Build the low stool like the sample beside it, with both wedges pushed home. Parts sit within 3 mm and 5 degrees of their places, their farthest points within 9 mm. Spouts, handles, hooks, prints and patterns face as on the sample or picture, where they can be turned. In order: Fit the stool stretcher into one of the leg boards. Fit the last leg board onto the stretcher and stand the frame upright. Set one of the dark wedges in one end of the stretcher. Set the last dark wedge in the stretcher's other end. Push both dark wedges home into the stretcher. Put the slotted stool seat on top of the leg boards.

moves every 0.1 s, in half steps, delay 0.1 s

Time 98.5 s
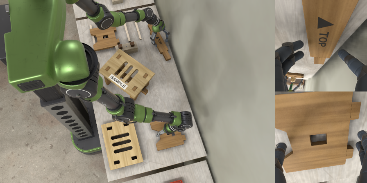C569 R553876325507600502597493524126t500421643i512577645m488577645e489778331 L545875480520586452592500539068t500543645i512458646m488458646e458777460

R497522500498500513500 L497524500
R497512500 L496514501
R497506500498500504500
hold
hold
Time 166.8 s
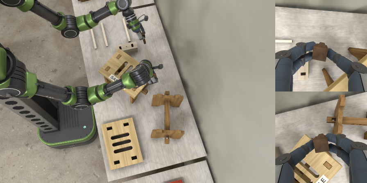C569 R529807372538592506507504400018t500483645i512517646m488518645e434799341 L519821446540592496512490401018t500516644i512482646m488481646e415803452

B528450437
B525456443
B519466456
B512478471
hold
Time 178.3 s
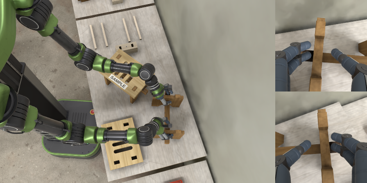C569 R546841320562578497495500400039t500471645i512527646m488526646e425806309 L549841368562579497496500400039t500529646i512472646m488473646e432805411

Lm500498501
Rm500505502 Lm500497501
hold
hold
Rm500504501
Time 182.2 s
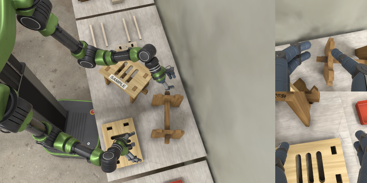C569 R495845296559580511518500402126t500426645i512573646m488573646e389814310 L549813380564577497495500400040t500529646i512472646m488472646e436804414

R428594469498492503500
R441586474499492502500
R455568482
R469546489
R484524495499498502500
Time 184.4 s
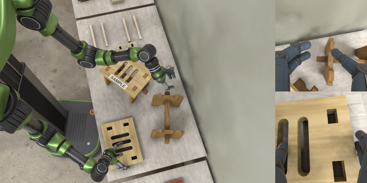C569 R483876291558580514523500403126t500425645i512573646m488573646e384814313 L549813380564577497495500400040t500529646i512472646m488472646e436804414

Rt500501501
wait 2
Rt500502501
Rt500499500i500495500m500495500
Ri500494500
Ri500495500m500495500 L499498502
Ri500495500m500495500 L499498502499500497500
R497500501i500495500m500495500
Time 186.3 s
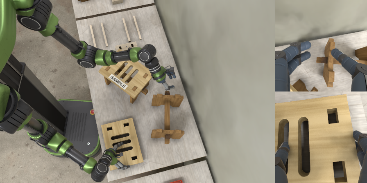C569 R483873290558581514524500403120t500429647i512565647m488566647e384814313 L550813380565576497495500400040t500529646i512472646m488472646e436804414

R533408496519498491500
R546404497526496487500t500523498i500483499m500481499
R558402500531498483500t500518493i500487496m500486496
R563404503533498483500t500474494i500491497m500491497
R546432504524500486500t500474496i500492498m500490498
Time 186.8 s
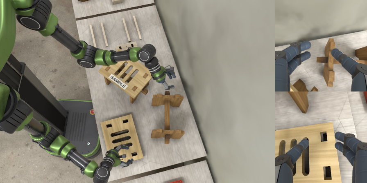C569 R492853290564572527525514404043t500471648i512531647m488531648e391814307 L550813381565576497495500400040t500529646i512472646m488472646e436804414

Rt500486497i500495500
R505488503t500498498i500495500m500494499
Rt500503499i500496500m500494499
R499498502500500500500t500505500i500495500m500495500
Rt500505500i500495500m500496500
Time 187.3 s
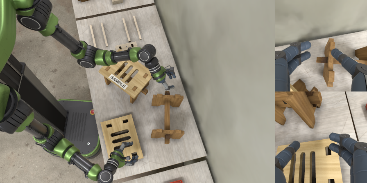C569 R497846291567567533526520406056t500449645i512523646m488521646e394814306 L549813380565576497495500400040t500529646i512472646m488472646e436804414

Rt500505500i500496500m500496500
Rt500505500i500495500m500495500
Rt500505500i500495500
Rt500505500m500496500
Rt500505500i500495500m500495500
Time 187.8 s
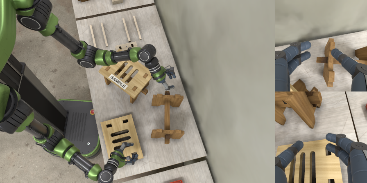C569 R497847291567567533526520406042t500457645i512516646m488515646e394814306 L550813380565576497495500400040t500529646i512472646m488472646e436804414

Rt500505500i500495500m500495500
Rt500505500i500495500m500495500
Rt500505500i500495500m500495500
Rt500505500i500495500m500495500
Rt500505500i500495500m500495500
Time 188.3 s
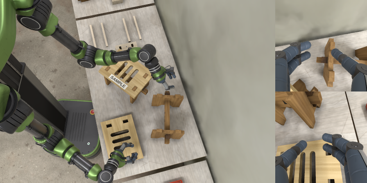C569 R497847291567567533526520406028t500464645i512509647m488509647e394814306 L550813380565576497495500400040t500529646i512472646m488472646e436804414

Rt500505500i500495500
Rt500505500
Rt500505500
Rt500505500
Rt500505500
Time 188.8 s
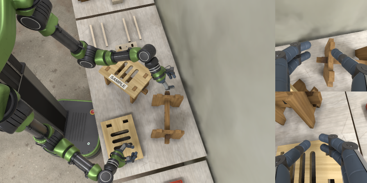C569 R497847291567567533526520406016t500472646i512504647m488504647e394814306 L550813380565576497495500400040t500529646i512472646m488472646e436804414

Rt500505500
Rt500505500
Rt500505500
Rt500505500
Rt500505500
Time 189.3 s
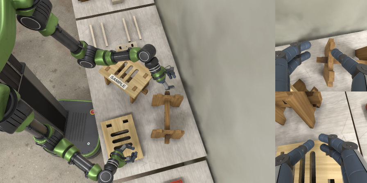C569 R497847291567567533526520406008t500479646i512504647m488504647e394814306 L550813380565576497495500400040t500529646i512472646m488472646e436804414

Rt500505500
Rt500505500
R496498502t500499500i500512500m500512500
R494502506498500503500t500490500i500521500m500520500
R489508514495500509500t500481500i500523500m500526500
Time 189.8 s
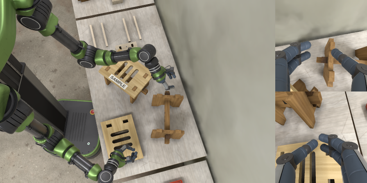C569 R497847291567567533526520406008t500484646i512509646m488509646e394814306 L550813380565576497495500400040t500529646i512472646m488472646e436804414

R481520524488498516500t500477500i500527500m500527500
R474528536484496523500
R466538545479496532500
R462542552479496536500
R459546554477496540500t500499500
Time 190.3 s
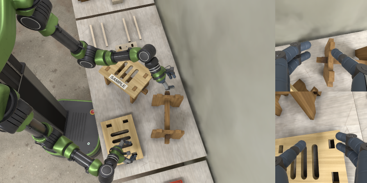C569 R492852297555579527525515404062t500460646i512538647m488539647e391814309 L550813380565576497495500400040t500529646i512472646m488472646e436804414

R458546556477496540500
R460548556475496539500
R461546554475496539500
R463544550477496535500
R467536543482496531500
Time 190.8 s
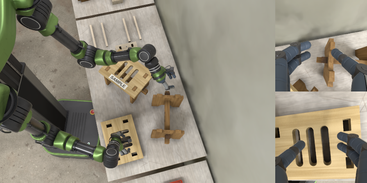C569 R483863308529595512525505403063t500459646i512539647m488540646e389814310 L550813381565576497495500400040t500529646i512472646m488472646e436804414

R476528532487498522500
R483516520492498514500
R491508511496500507500
hold
hold
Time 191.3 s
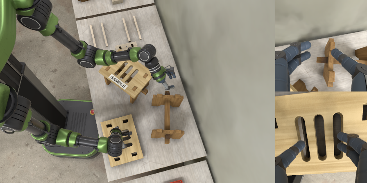C569 R479868314515599504526500403063t500459646i512539647m488540646e390814311 L550813381565576497495500400040t500529646i512472646m488472646e436804414

hold
R498502499
R498506499
R498514499
R498518499
R498524499
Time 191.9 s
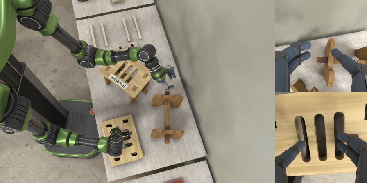C569 R479870314515599504526500403063t500459646i512539647m488540646e390814311 L550813381565576497495500400040t500529646i512472646m488472646e436804414

R498524499
R498524499
R498520499
R497514501
R497510501
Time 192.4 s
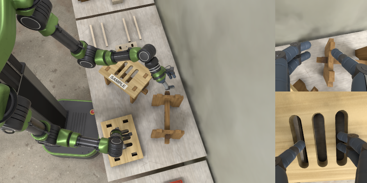C569 R479875313515599504526500403062t500459646i512539647m488537646e390814311 L549813381565576497495500400040t500529646i512472646m488472646e436804414

R498508499
Rm500504501
Rm500505501
hold
Rm500506501
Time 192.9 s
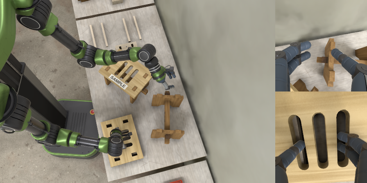C569 R479875313516599503526499403062t500460646i512539647m488538647e390814311 L549813381565576497495500400040t500529646i512472646m488472646e436804414

hold
Rm500506500
hold
Rt500498500
hold
Rt500503500i500497500m500503500
Rt500505500i500495500m500501500
Ri500499500
Rt500505500
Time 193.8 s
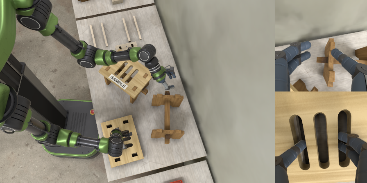C569 R479875313515599503526499403058t500464646i512539647m488539647e390814311 L549813381565576497495500400040t500529646i512472646m488472646e436804414

Rt500510498i500491499m500492499
Rt500521494i500481497m500482497
Rt500530489i500472494m500473494
hold
Rt500530489i500472494m500473494
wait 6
R497500501
R497498501
R497492501
R497488501
R499478502
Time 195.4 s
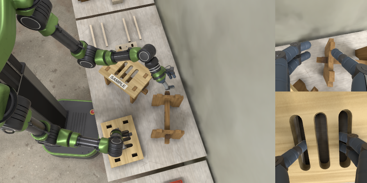C569 R479876313515599504526499403054t500467645i512538646m488538646e390814311 L550813381565576497495500400040t500529646i512472646m488472646e436804414

R499470502
R499462502
R497458501
R497464501
R497474501
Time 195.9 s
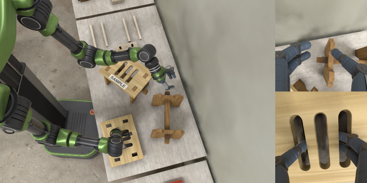C569 R479870313515599504526500403054t500467645i512538646m488538646e390814311 L550813380565576497495500400040t500529646i512472646m488472646e436804414

hold
hold
hold
R501486503
R503476502
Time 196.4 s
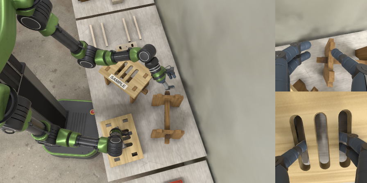C569 R479868313515599504526500403054t500467645i512538646m488538646e390814311 L550813380565576497495500400040t500529646i512472646m488472646e436804414

R509458505500500496500
R514442508501502494500
R521420512502502492500
R529404515502504492500
R534394518501504491500
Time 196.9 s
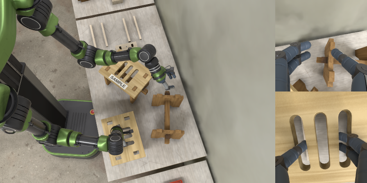C569 R483856315519598505525500403054t500467645i512538646m488538646e392814310 L550813380565576497495500400040t500529646i512472646m488472646e436804414

R537390520501506491500
R542390523502506489500
R547394523503508490500
R554398527503508490500
R561406531503508490500
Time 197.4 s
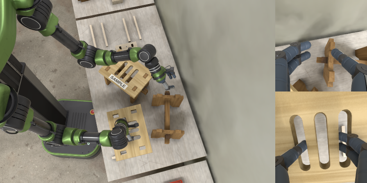C569 R493834320526597505520500402054t500467645i512538646m488538646e402813309 L550813380565576497495500400040t500529646i512472646m488472646e436804414

R569418536503510490500
R577430539503512490500
R585450541501512494500
R592466545502512497500
R597486548501514498500
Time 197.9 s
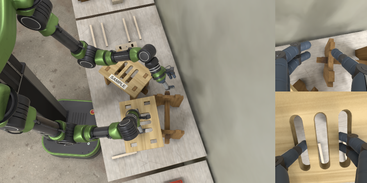C569 R510821328531595505512501401054t500467645i512538646m488538646e419808310 L550813381565576497495500400040t500529646i512472646m488472646e436804414

R599500549502514501500
R599512549500514504500
R600518547499514509500
R598518546497514512500
R594516546495514516500
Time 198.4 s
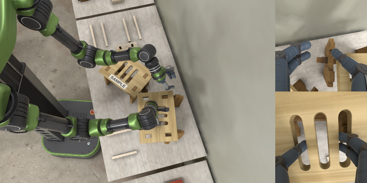C569 R532824338526597502501501400054t500467645i512538646m488538646e436799315 L550813381565576497495500400040t500529646i512472646m488472646e436804414

R582514539495510516500
R565514531497508512500
R543514521498506508500
R523514511
R509512505499502502500
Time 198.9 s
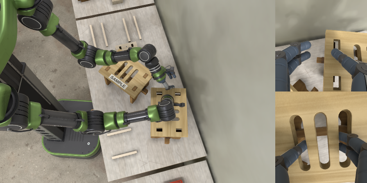C569 R546829344517599498495499400054t500467645i512538646m488538646e450788319 L550813381565576497495500400040t500529646i512472646m488472646e435804414

R500508500
R497502501
hold
hold
hold
R497496498
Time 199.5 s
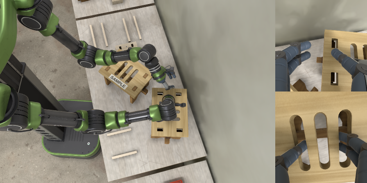C569 R547831345516599498495498400054t500467645i512538646m488538646e451788319 L550813381565576497495500400040t500529646i512472646m488472646e435804414

R497498498
R497502498
R497506501
R497508501
R496508500t500529490i500472493
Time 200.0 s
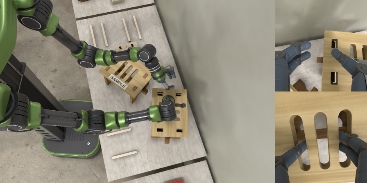C569 R547833344516599498495499400054t500467645i512538646m488538646e451788319 L550813381565576497495500400040t500529646i512472646m488472646e435804414

R496508500
R496508500
R497512501
R497516501
R497514501
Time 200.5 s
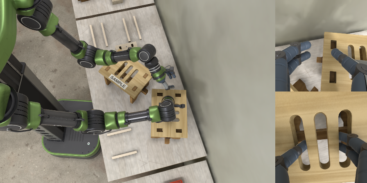C569 R546836345516599498494498400054t500467645i512538646m488538646e450788319 L550813381565576497495500400040t500529646i512472646m488472646e435804414

R497514501
R496510500
hold
R496502500
hold
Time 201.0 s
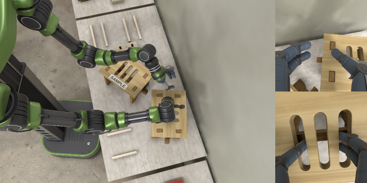C569 R546838345517599498495498400054t500467645i512538646m488538646e450788319 L549813381565576497495500400040t500529646i512472646m488472646e435804414

hold
R498502499t500522494i500478496m500479497 L495498504498500499500t500504500i500496500m500496500
R497498498t500508498i500493499m500493499 L495498509496500500500t500513500i500487500m500488500
R498496496t500499500i500501500m500501500 L492498518493500500500t500521500i500480500m500480500
R496494495502498501500t500498500i500502500m500502500 L490496529488500500500t500521500i500479500m500479500
R497494494t500498500i500503500m500504500 L487496539486500501500
L483496544483500501500
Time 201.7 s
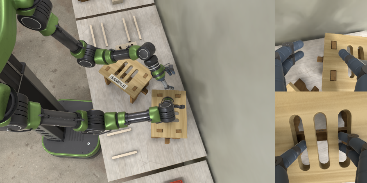C569 R546838344516599498495499400059t500464645i512540646m488539646e450788318 L548813384565576493495495400081t500550646i512452647m488452647e434805417

R496492495 L482496545481500500500
R498490496i500499500m500504500 L483496548481500500500
R498484496m500505500 L483496548481500500500
R498478496 L483498548480500502500
R497466494i500499500m500504500 L484498546480500502500
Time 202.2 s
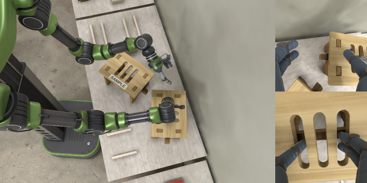C569 R546836344516599498495499400062t500462645i512541646m488542646e450788318 L545812394564575482495481402089t500554646i512448647m488447647e430807422

R496458486501500498500m500499500 L484498546481500500500
R492452470505500496500t500498500m500496500 L485498542483500501500
R487450451507502492500t500497500 L485498538486500501500
R479454425513502487500t500497501 L488496528488500500500
R473460405517504482500t500498501 L492496518493500500500
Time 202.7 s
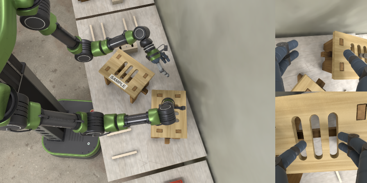C569 R545827338519598501495502400063t500461645i512540646m488541646e448791314 L542812403563573473495468405090t500554646i512447647m488447647e427808426

R467468390520504477500
R464470384521504475500 L496498502
R463472381521504475500
R463474381521504475500
R463474381522504474500
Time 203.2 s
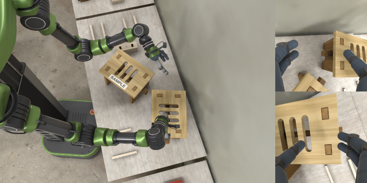C569 R539820315535592515494518402064t500459646i512540646m488540646e436799302 L542812405563572471496466406090t500554646i512447647m488447647e427808426

R464474384522506474500
R466476392521506475500
R471480404518504481500
R478484427514502485500
R485488451509502489500
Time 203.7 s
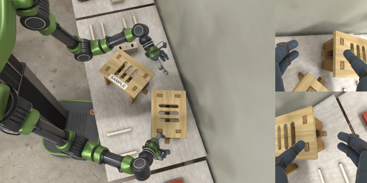C569 R533815292551581527495534406064t500459646i512540646m488540646e427802293 L542812405563572471496466406090t500554646i512447647m488447647e427808426

R491494476
hold
R497498501500500500500
R497498501
hold
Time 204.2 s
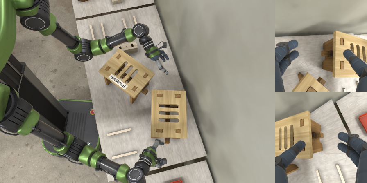C569 R532814287554579529496537407064t500459646i512540646m488540646e426803291 L542812405563572471496466406090t500554646i512447647m488447647e427808426

hold
hold
hold
hold
hold
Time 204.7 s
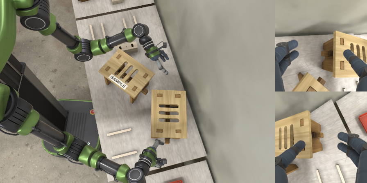C569 R532814287554579529496537407064t500459646i512540646m488540646e426803291 L542812405563572471496466406090t500554646i512447647m488447647e427808426

done
